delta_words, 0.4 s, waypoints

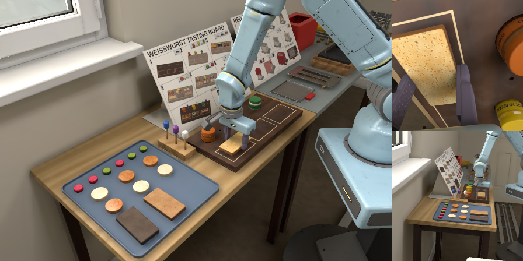R 104 600 816, 0 100 0, -76 0 65, 51. Camera 647, 0 57 82, 100 0 0

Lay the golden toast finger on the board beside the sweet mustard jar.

R right 2 down 10 away 1 tipaway 0 close 3
